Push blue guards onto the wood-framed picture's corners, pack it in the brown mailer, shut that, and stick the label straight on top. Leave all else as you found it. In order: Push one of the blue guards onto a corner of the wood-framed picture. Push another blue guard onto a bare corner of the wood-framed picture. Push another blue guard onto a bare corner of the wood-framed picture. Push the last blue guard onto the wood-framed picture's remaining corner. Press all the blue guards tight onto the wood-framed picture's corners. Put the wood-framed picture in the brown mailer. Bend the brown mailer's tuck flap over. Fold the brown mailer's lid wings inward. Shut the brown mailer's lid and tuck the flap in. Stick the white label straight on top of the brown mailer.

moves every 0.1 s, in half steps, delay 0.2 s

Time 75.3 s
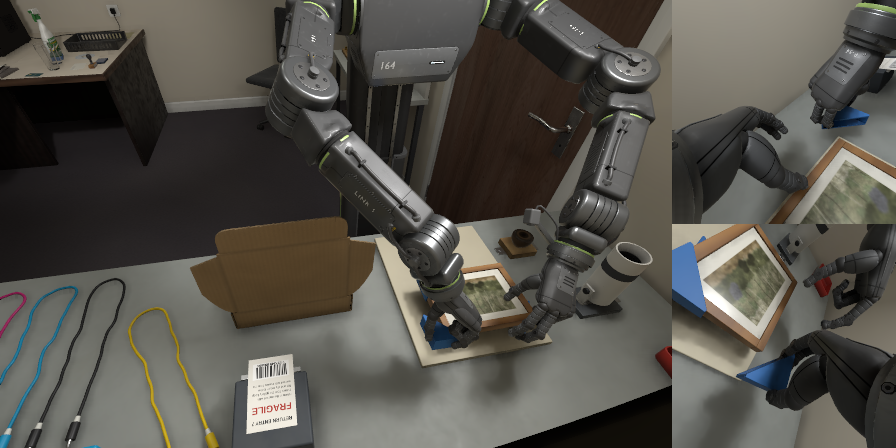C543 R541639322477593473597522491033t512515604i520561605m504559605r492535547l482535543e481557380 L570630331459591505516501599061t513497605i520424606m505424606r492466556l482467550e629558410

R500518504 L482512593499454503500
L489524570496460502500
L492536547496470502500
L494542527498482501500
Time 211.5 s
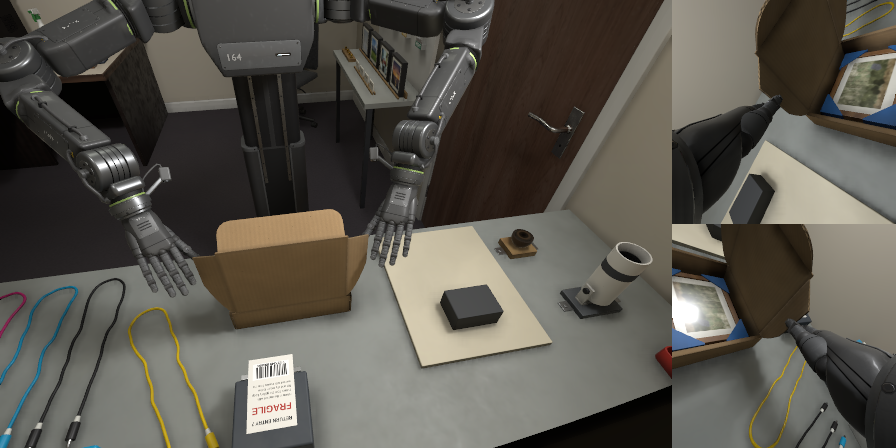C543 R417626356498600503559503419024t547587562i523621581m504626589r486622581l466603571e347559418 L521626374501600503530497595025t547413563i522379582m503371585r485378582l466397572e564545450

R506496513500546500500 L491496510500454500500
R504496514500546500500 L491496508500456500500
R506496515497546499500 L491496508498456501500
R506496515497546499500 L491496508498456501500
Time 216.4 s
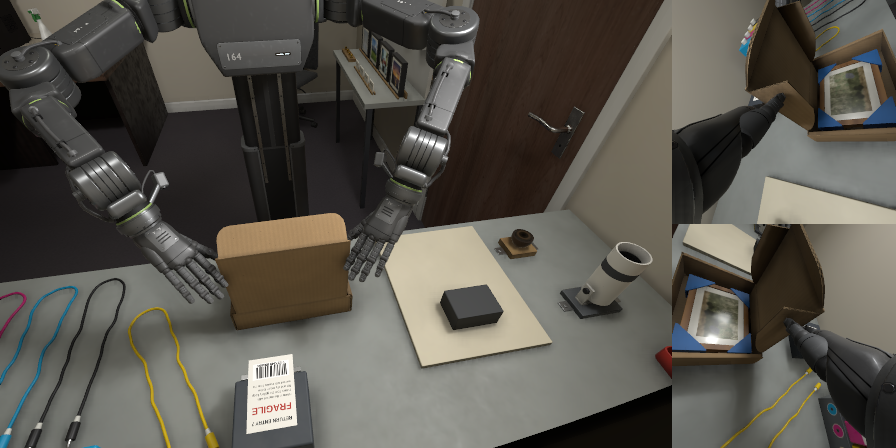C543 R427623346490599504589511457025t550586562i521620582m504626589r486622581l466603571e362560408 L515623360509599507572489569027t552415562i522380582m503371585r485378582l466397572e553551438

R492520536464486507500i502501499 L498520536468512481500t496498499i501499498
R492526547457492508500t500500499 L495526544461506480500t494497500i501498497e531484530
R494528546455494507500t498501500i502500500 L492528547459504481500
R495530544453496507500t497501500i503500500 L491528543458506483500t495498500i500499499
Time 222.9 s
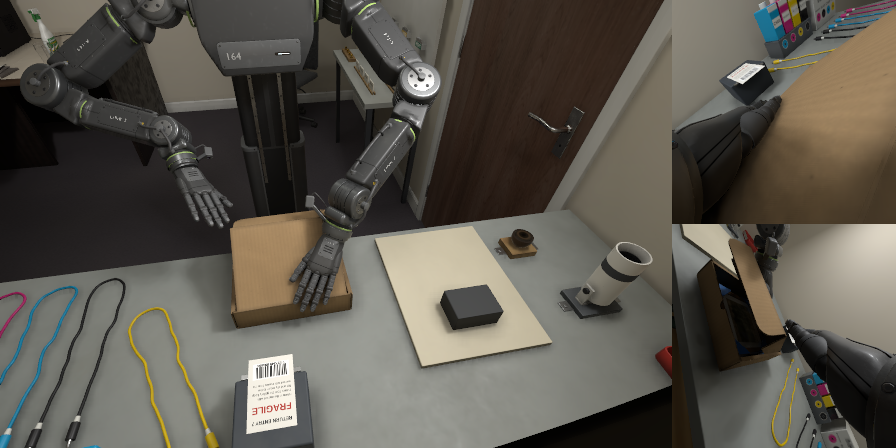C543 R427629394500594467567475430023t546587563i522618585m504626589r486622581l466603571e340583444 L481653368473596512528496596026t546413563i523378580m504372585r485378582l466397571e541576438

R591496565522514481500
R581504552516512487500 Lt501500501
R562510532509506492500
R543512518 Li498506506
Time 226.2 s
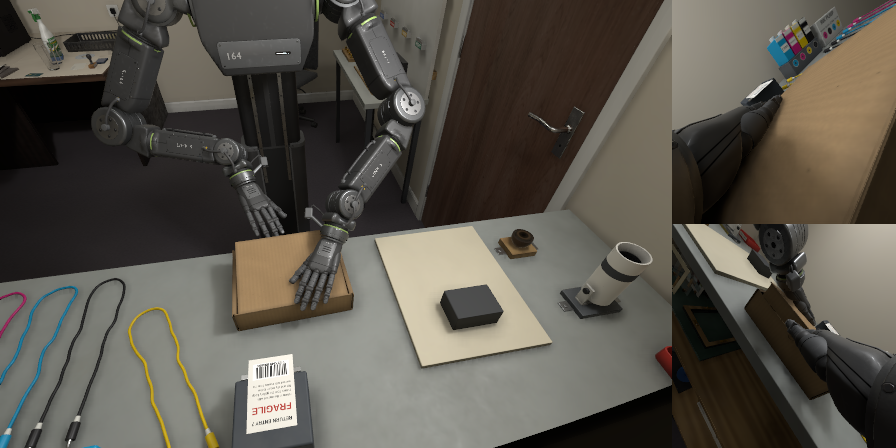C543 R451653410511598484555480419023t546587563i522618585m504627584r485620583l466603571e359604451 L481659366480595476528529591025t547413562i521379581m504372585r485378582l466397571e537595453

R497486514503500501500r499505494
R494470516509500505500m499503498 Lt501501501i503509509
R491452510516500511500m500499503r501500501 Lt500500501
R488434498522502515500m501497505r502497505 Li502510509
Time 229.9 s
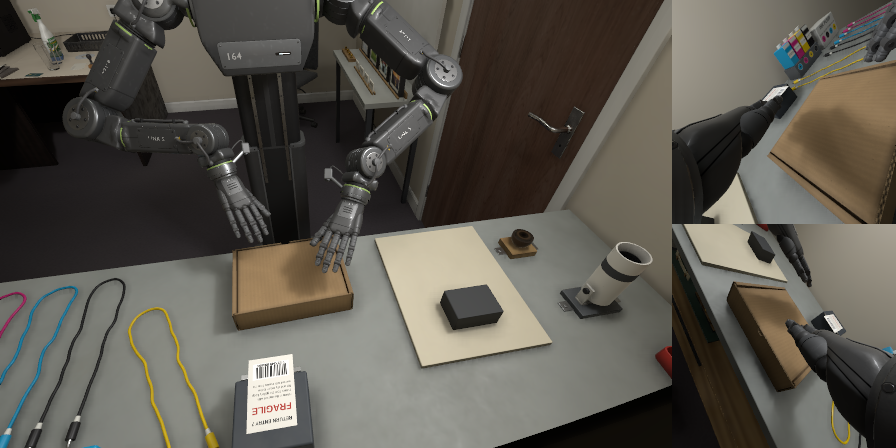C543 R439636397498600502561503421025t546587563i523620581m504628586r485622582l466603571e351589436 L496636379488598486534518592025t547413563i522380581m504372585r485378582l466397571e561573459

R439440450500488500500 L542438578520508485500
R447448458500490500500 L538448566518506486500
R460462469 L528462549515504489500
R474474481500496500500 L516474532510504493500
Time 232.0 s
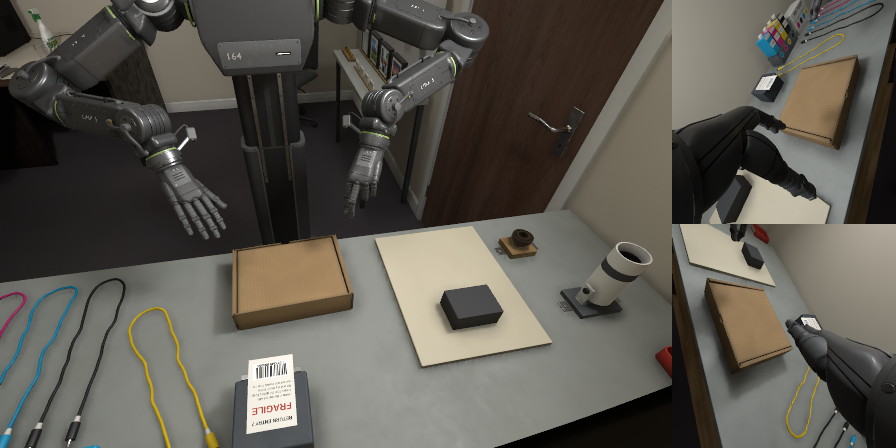C543 R423621384498600502569503428025t546587563i523620581m504628585r485622582l466603571e340575434 L507621398501600503541497591081t516509604i520414605m505411605r491466556l482467551e571559468

L475500458473482503500t499492501i500508500m500507500
L465500439460474504500t500490500i500511500m500508500
L456500423450468506500t500489500i500511500m500512500
L450500415442466508500t500489500i500511500m500512500
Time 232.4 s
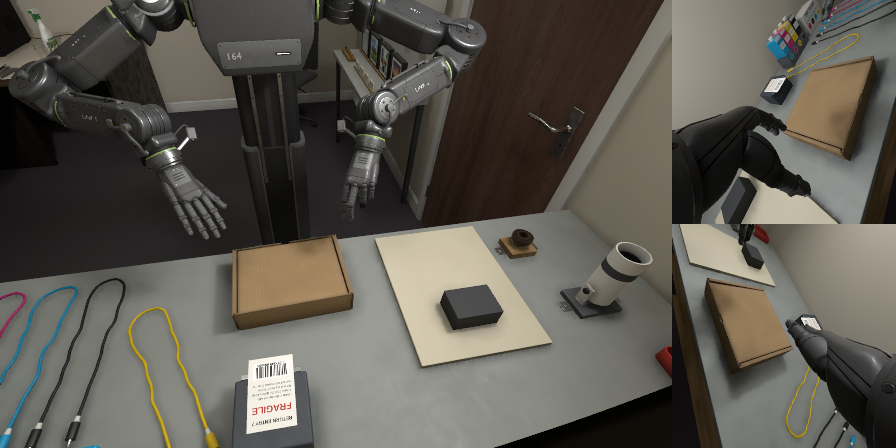C543 R423621384498600502569503428025t546587563i523620581m504628585r485622582l466603571e341575434 L504621392500599490533510594068t513501605i520421606m505418605r492466556l482467551e568564466

L446500412440464508500t500488500i500511500m500512500e433594466
L446502412440462508500t500494500i500509500m500511500e419598463
L446502412440462508500t500496500i500505500m500505500e405596463
L448502416442464508500t500497500m500504500
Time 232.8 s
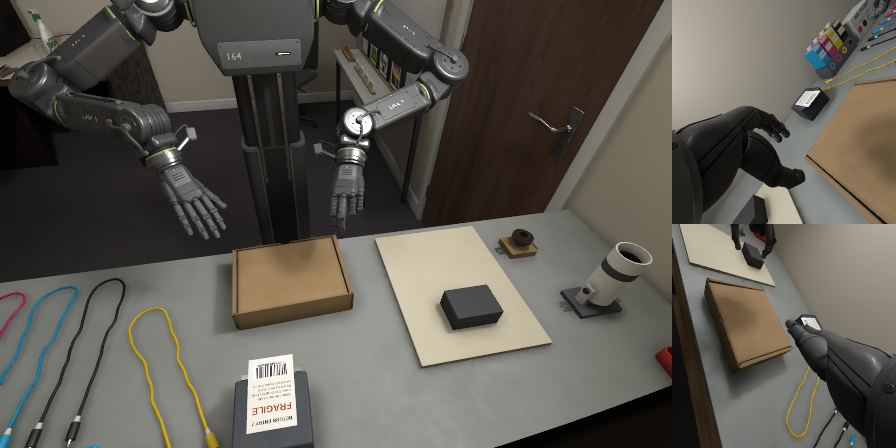C543 R423621384498600502569503428025t546587563i523620581m504628585r485622582l466603571e341575434 L495621375502591458512541590042t513488605i520434606m505432605r492466556l482467551e558579460

L455502426448468505500i500502500r500500499l500500499
L461502441458474503500t500494499i500504499m500503499r500500498l500500498
L471500458469482503500t500499500i500501500m500501500r501500500l500500499
L482500473479488502500i500499500r500500501
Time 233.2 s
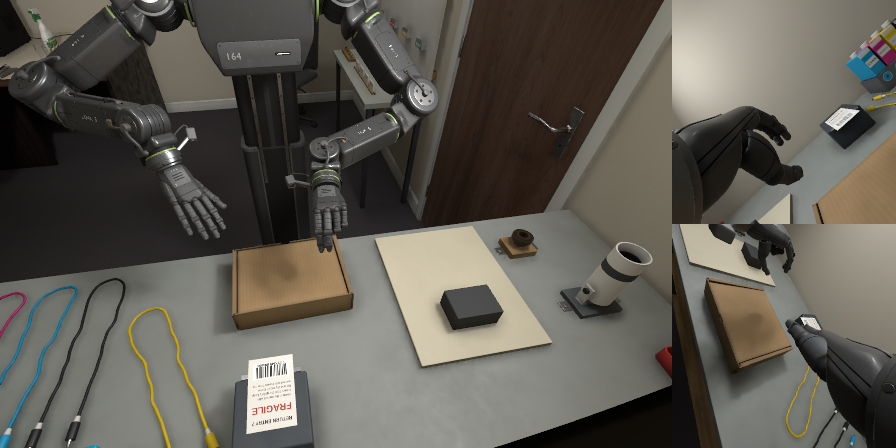C543 R423621384498600502569503428025t546587563i523620581m504628585r485622582l466603571e341575434 L488622360509574434494567574035t513485605i520438605m505436605r492466555l482467550e541593454

L491500489l500500501
hold
hold
hold
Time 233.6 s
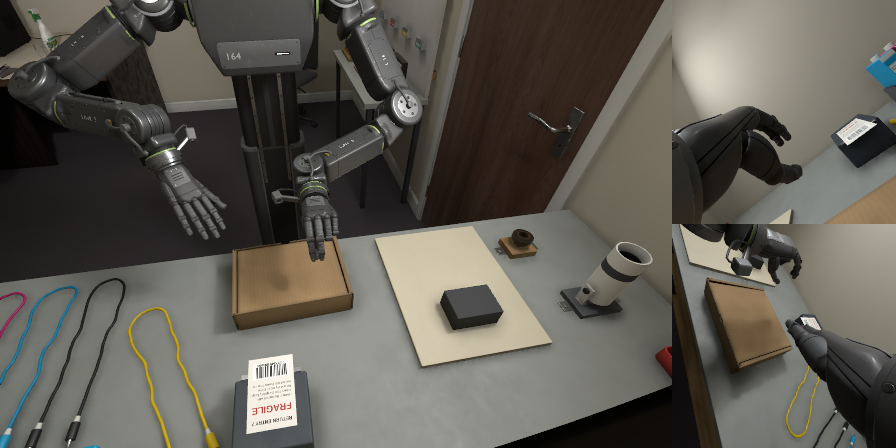C543 R423621384498600502569503428025t546587563i523620581m504628585r485622582l466603571e340575434 L485622357512568428489573568035t513485605i520437605m505437605r492466556l482467550e535596453

hold
hold
L504500500
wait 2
L501498502
hold
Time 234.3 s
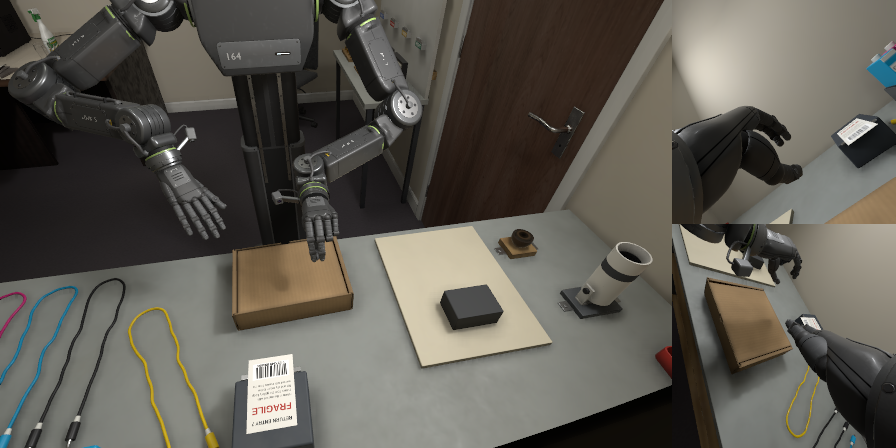C543 R423621384498600502569503428025t546587563i523620581m504628585r485622582l466603571e340575434 L486622356512568428489573568035t513485605i520437605m505437605r492466556l482467550e535596453

hold
B501499500
B506492500
B515479499
B523466498
B529458497
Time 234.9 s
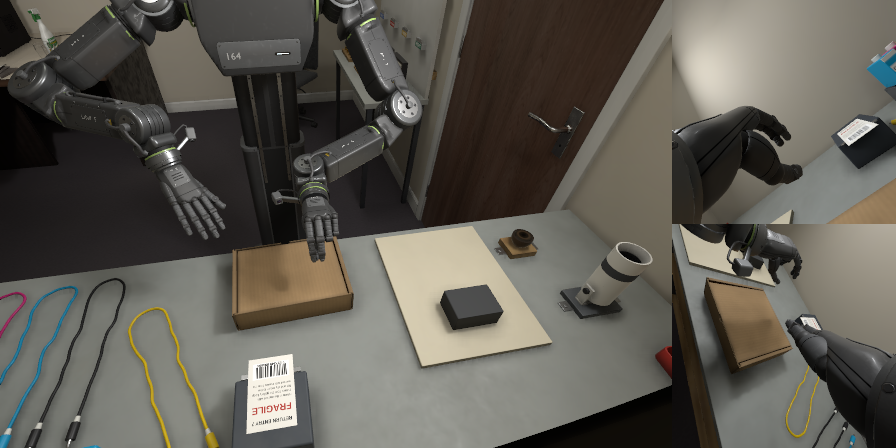C543 R422621383497600501569503428025t546587563i523620581m504628585r485622582l466603571e337575430 L485621355512568428489573567035t513485605i520437605m505437605r492466556l482467550e532596449

B530457497
B528461498
B521470499
B511484499
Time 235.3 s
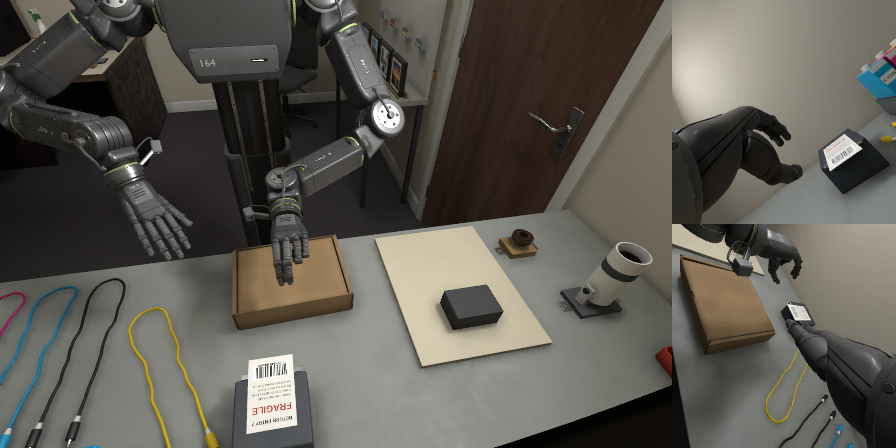C543 R405622367498600502568503427025t546587563i523620581m504628585r485622582l466603571e322575416 L467622338512569428490573568035t513485605i520437605m505437605r492466556l482467550e517596434

hold
hold
hold
hold
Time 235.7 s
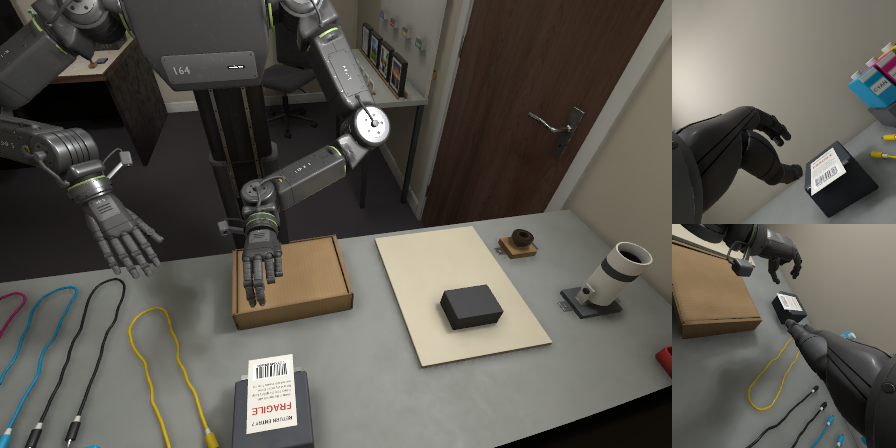C543 R400621363498600502568503427025t546587563i523620581m504628585r485622582l466603571e319575413 L463622334511568428490573568035t513485605i520437605m505437605r492466556l482467550e514596431

hold
hold
hold
hold
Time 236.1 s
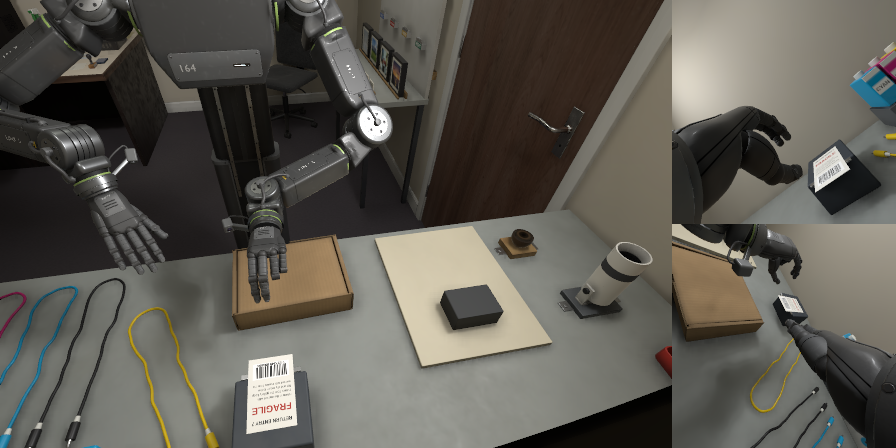C543 R400621362498600502568503427025t546587563i523620581m504628585r485622582l466603571e319575413 L463622334511568428490573568035t513485605i520437605m505437605r492466556l482467550e513596430

hold
hold
hold
L500502500
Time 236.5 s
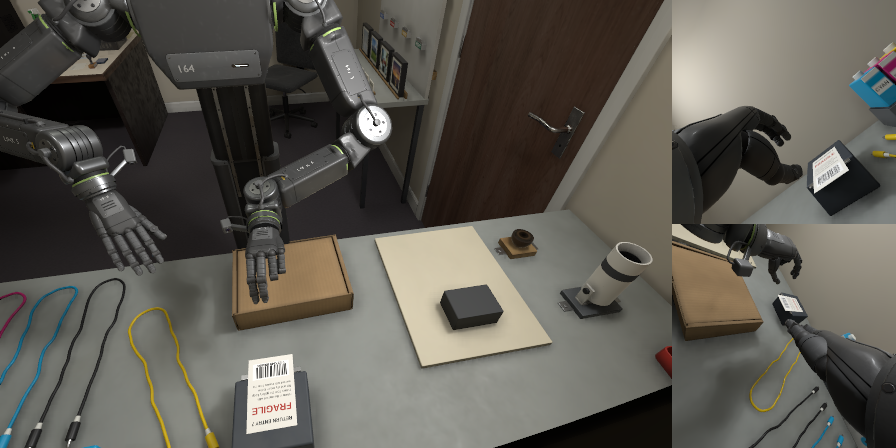C543 R401621363498600502568503427025t546587563i523620581m504628585r485622582l466603571e318575413 L463622335511568428490573568035t513485605i520437605m505437605r492466556l482467550e513596430

L503520492
L505540482
L507556475
L504558474
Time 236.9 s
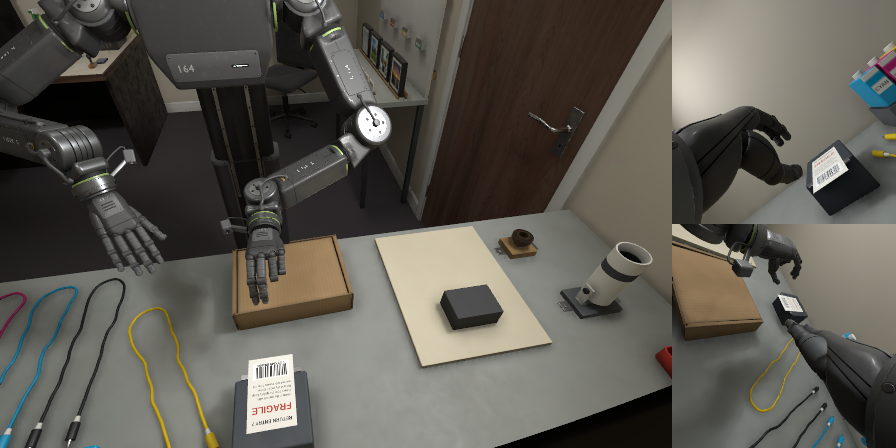C543 R401621363498600502568503427025t546587563i523620581m504628585r485622582l466603571e318575413 L463624333512568428490573568035t513485605i520437605m505437605r492466556l482467550e512596430

L504542483
hold
hold
hold
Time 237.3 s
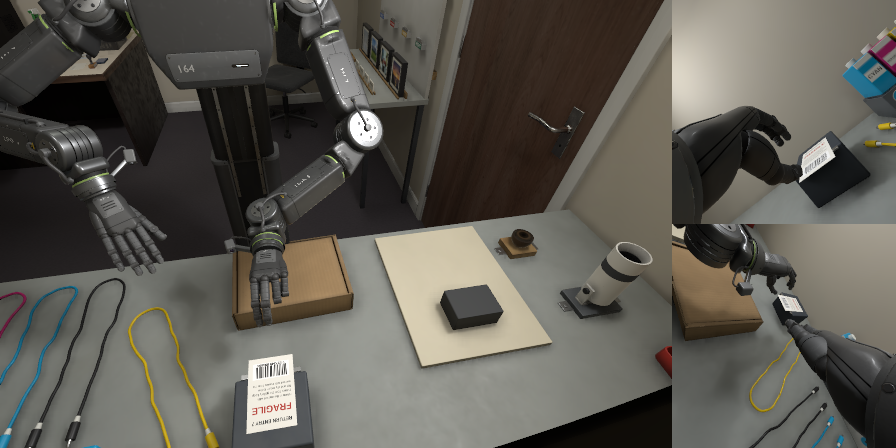C543 R400621363498600502568503427025t546587563i523620581m504628585r485622582l466603571e318575413 L464633329511568428490573568035t513485605i520437605m505437605r492466556l482467550e508598429

hold
L502506495
L504516485
L506528473499500503500
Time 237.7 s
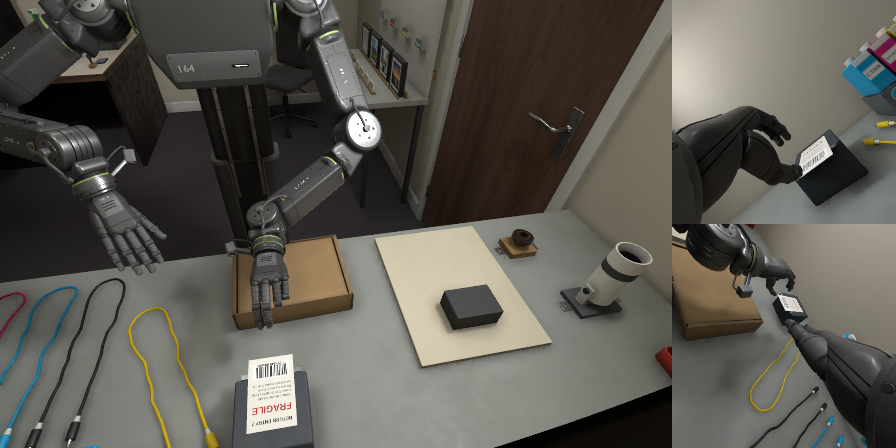C543 R401621363498600502568503427025t546587563i523620581m504628585r485622582l466603571e318575413 L464633329511568428490573568035t513485605i520437605m505437605r492466556l482467550e507598429

L509536466t500498500i500501500
L506538463t500499500m500501500
L506536465t500498500i500502500m500502500
L506532469t500495499i500503499m500503499r500500499
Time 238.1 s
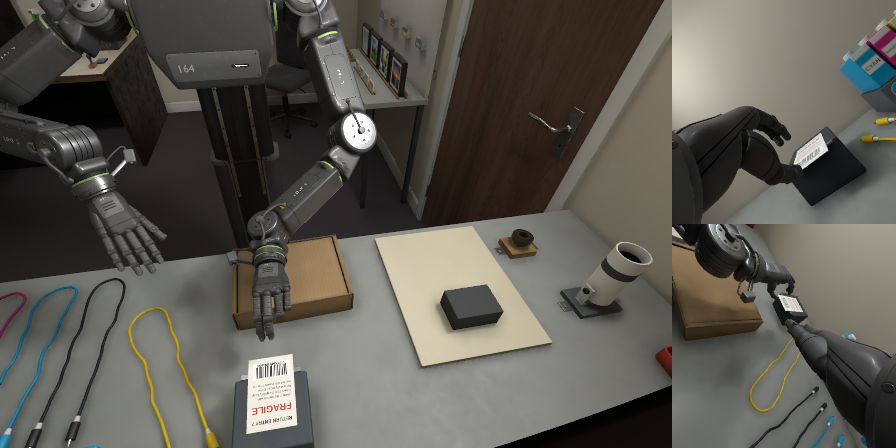C543 R401621363498600502568503427025t546587563i523620581m504628585r485622582l466603571e318575413 L465638324511568428489573567035t513484605i520437605m505437605r492466556l482467550e502598426

L506526473t500499500i500501500m500502500r500500499
L504520479r500500499
L504514485t500501500r500500501
Lr500500501
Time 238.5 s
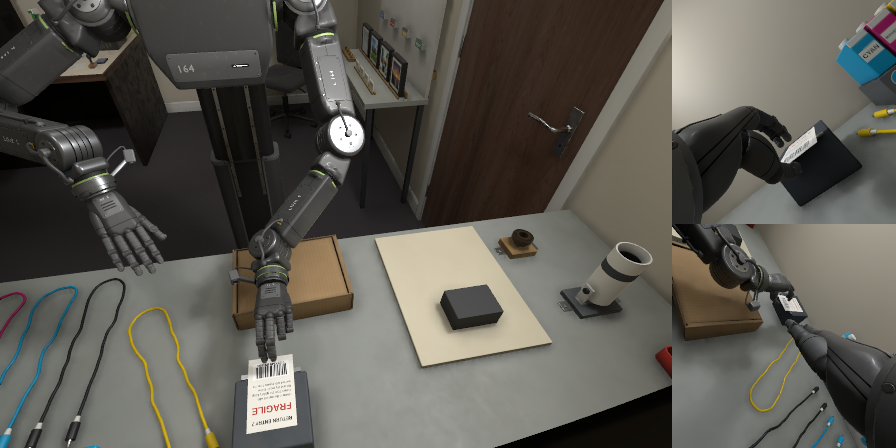C543 R400621363498600502568503427025t546587563i523620581m504628585r485622582l466603571e318575413 L465644318511568428489573567029t513481604i520439605m505439605r492466555l482467550e495598422

L502502499
hold
Lt500498500i500503500m500503500
Lt500496500i500505500m500505500
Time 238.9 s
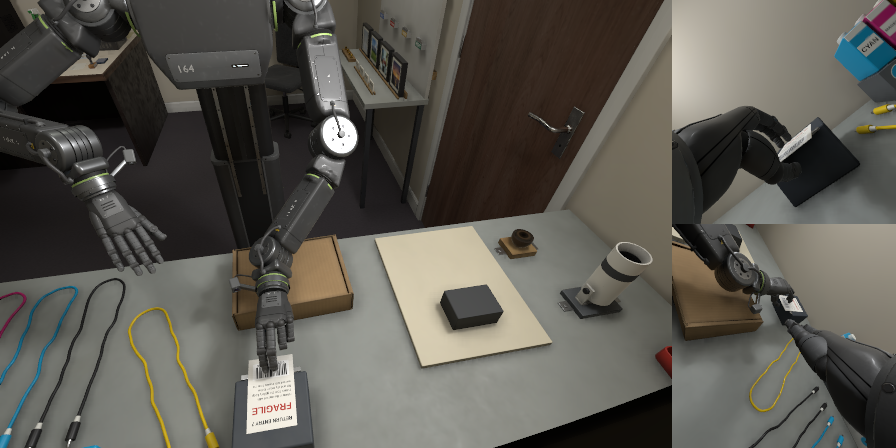C543 R400621363498600502568503427025t546587563i523620581m504628585r485622582l466603571e318575413 L466645316511568428489573567030t513482604i520439605m505439605r492466556l482467550e494597421

Lt500496500i500505500
Lt500496500i500505500m500505500
Lt500496500i500505500m500505500
Li500506500m500505500
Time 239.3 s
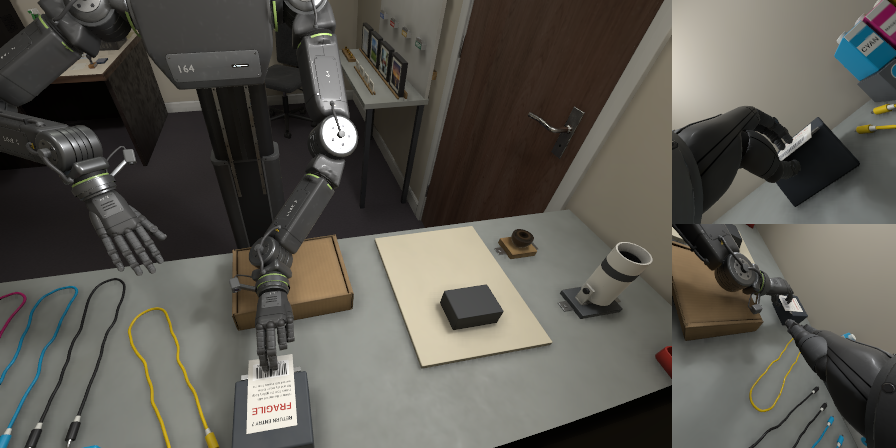C543 R400621363498600502568503427025t546587563i523620581m504628585r485622582l466603571e318575413 L466645316511568428489573567021t513478604i520444605m505445605r492466556l482467550e494597421

Lt500497500i500506500m500505500
Lt500497500i500506500m500505500
Lt500496500i500506500m500505500
Lt500496500i500506500
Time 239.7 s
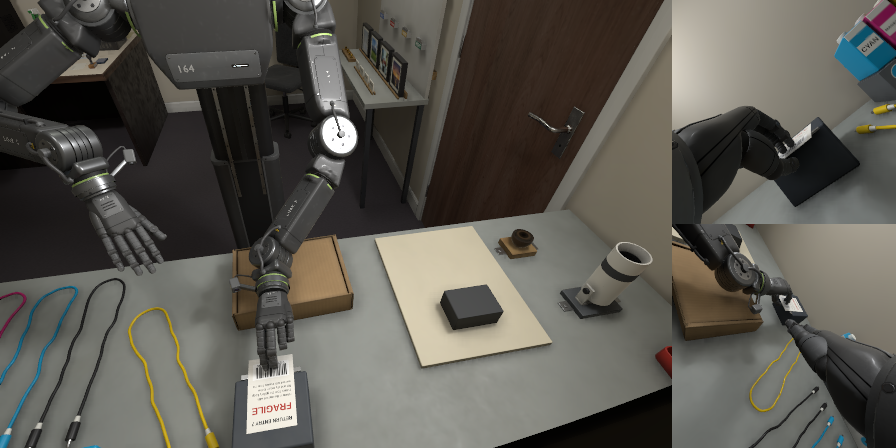C543 R400621363498600502568503427025t546587563i523620581m504628585r485622582l466603571e318575413 L466645317511568428489573567011t513474604i520451606m505451605r492466556l482467550e494597421

Lt500496500i500501499m500500499
Lt500495500
hold
Lt500497499i499505499m500502499
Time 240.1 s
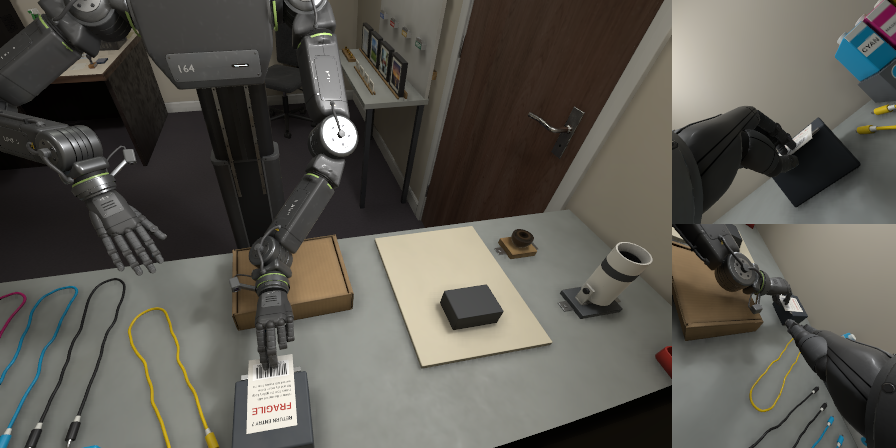C543 R400621363498600502568503427025t546587563i523620581m504628585r485622582l466603571e318575413 L466645317511568428489573567007t513471605i520453606m505452605r492466556l482467550e494597421

Lt501492497i498508498m500505498r500500498l500500499
Lt501491497m500506498l501500498
Lt501493497i499505498m500504499r500500497
Ll501500498
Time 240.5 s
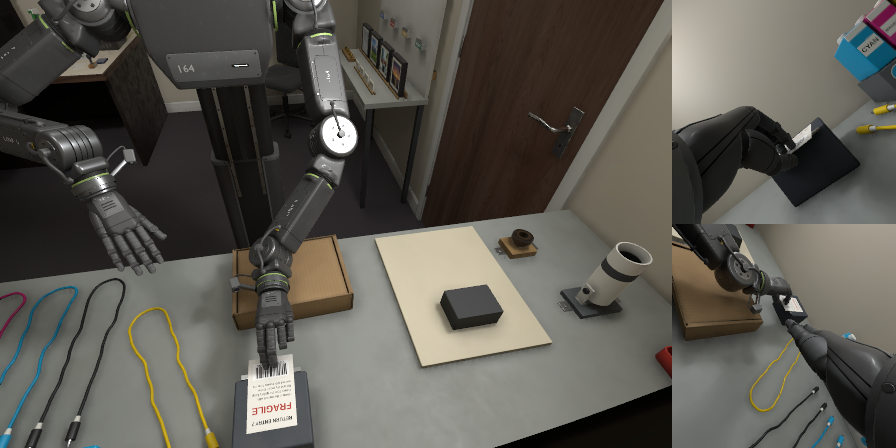C543 R400621363498600502568503427025t546587563i523620581m504628585r485622582l466603571e318575413 L466645317511568428489573567005t513470604i520454606m505452605r492466554l482467549e494597421

Lr500500498l500500498
Lt500493498i499505499
Lt500492498m500504499r500499498l500500498
Lt501490497i499506498m500505498l500499498
hold
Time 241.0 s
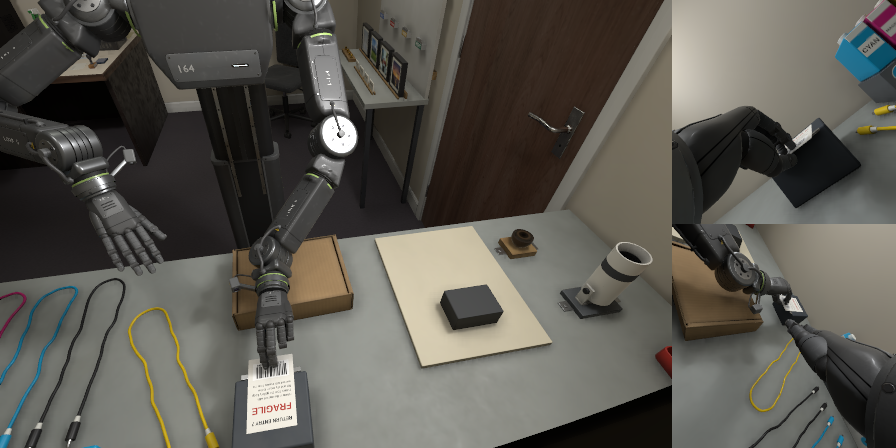C543 R400621363498600502568503427025t546587563i523620581m504628585r485622582l466603571e318575413 L466645317511568427489573567004t513470604i520455606m505453605r492466551l482467546e494597421

Lt501488496i498507497m499506497r500499498
hold
L502498504t501487496i498508497m499507497r500500498l500499498
L502494504r500499498
L502486506
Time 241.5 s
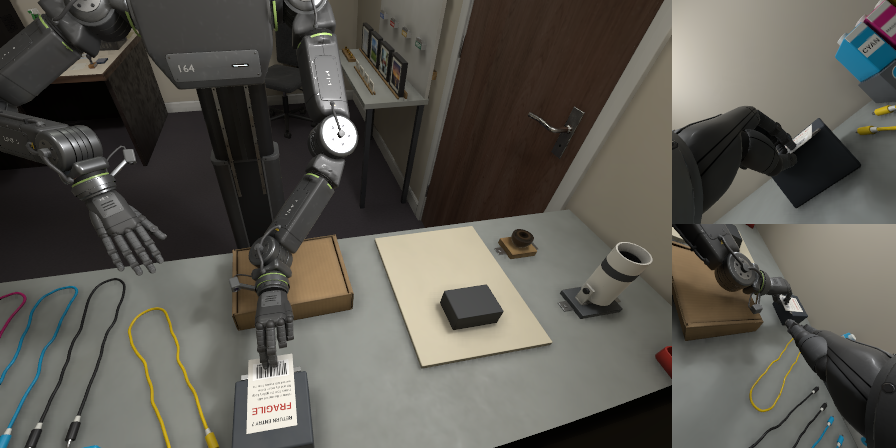C543 R400621363498600502568503427025t546587563i523620581m504628585r485622582l466603571e318575413 L466645317511568427489574567003t513469604i520455606m505453605r492465549l482466545e494597421

L501478508e522494501
L501470513t501491496i497509496m500507496
L499460518i497511496m500507497r499500499
L498448525
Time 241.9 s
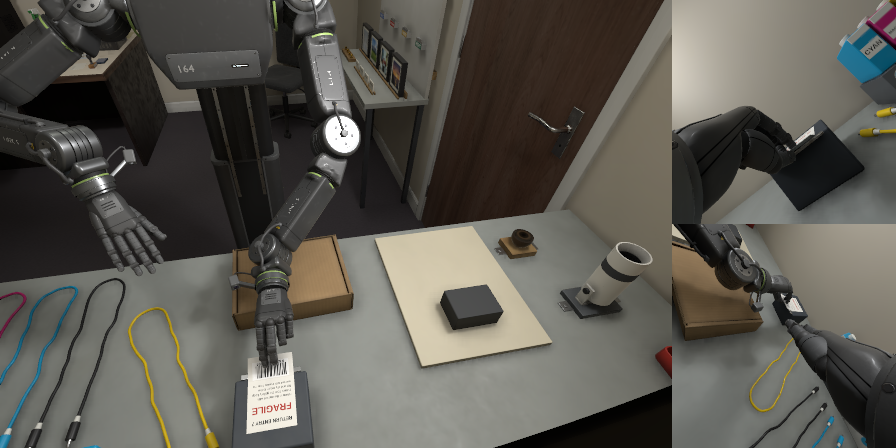C543 R400621362498600502568503427025t546587563i523620581m504628585r485622582l466603571e318575413 L466643317511568428489573567000t513465603i521455606m505455604r492464548l482465543e497597422

L499442527
L498434529t501490497i498506498
L496430532
L499428538e545488513
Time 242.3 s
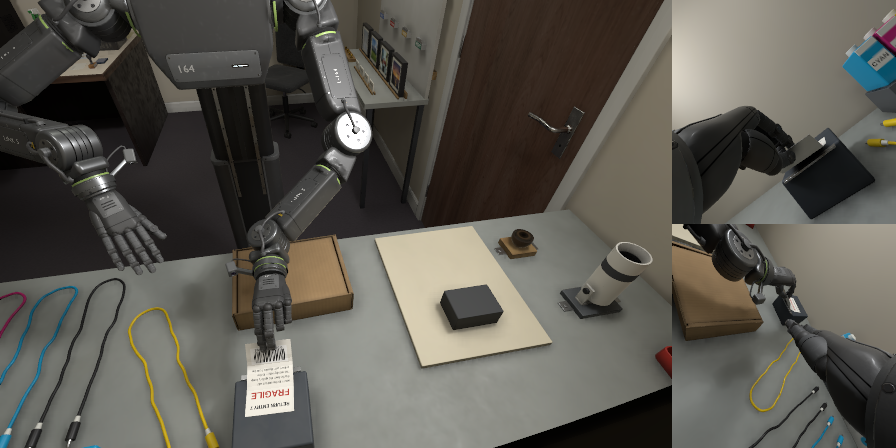C543 R400621363498600502568503427025t546587563i523620581m504628585r485622582l466603571e318575413 L465634321511568428489573567000t513466603i520459605m505457604r491464547l482465543e504596424

R503498503 L498434546e544488516
R519498509500498500500 L502444560497500499500e543492523
R541498515500496500500 L504460575497498499500e541500534
R578498523500494500500 L509476590496498500500e542508547
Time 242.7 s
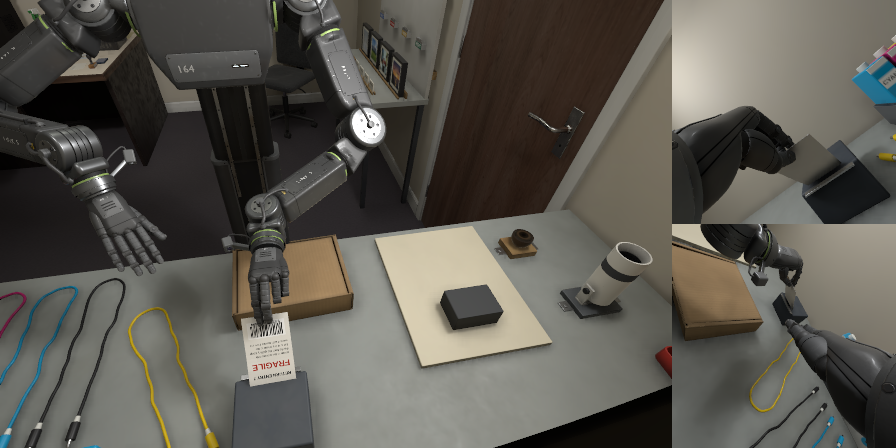C543 R401621363498600502568503427025t546587563i523620581m504628585r485622582l466603571e319575413 L465622327511568428489573568000t513466603i520458605m505457604r491464547l482465543e512595428

R604500529500492500500 L512490602496496500500e542512556
R615506533500492500500 L516498611496496500500e539514566
R608514532500492500500 L515502615496496500500e528526584
R578532523500494500500 L514502618496496500500e515536605
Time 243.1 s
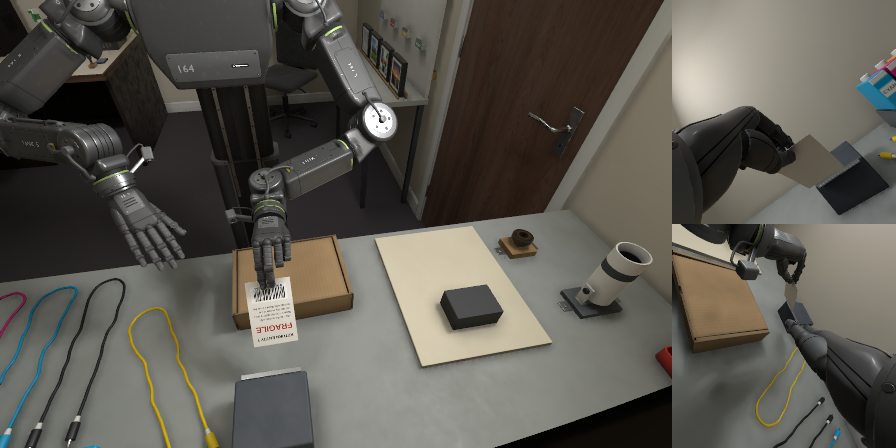C543 R414621366498600502571503430025t546587563i523620581m504628585r485622582l466603571e330583407 L466618343512567427489574566000t513466603i520458605m505457604r491464547l482465543e520596437

R546548515500496500500 L513502614496496500500e505542618
R520550511 L511508600496496500500e497536608
R509538505 L508514577496496500500e493526588
R503522503 L505512546497496499500e491516554
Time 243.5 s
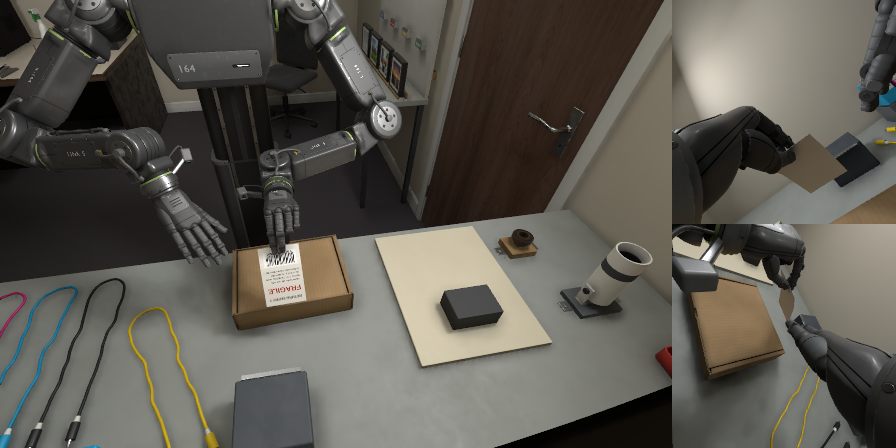C543 R427627370497600503573504432025t546587563i523620581m504628585r485622582l466603571e338589406 L468618362513566426487576564000t513466603i520458605m505457604r491464547l482465543e522602456

L502508521
hold
hold
hold
